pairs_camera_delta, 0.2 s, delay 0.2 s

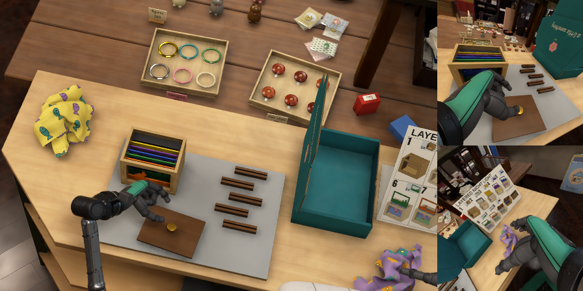R 451 270 1541, -44 -21 87, 89 1 45, 96, tips 15 -12 123, 21 106 124, 4 106 125, -13 107 122, -28 104 102. L -141 160 1797, 67 53 52, -21 81 -55, 26, tips 15 -18 125, 15 -75 125, 6 -44 74, -10 -40 66, -21 -39 59. Base. Camera 1694, 9 -54 -84

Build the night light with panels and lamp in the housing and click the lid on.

R: position x=+0 y=+0 z=+0 | L: position x=+4 y=+12 z=+4 rotation rx=+0.1 ry=-1.2 rz=+0.2 grip=+1 thumb thumb_x=+0 thumb_y=+0 thumb_z=+0 index index_x=+0 index_y=+0 index_z=+0 middle middle_x=+0 middle_y=+0 middle_z=+0 ring ring_x=+0 ring_y=+0 ring_z=+0 little little_x=+0 little_y=+0 little_z=+0 | base forward=+0 left=+0 turn_left=+0.0
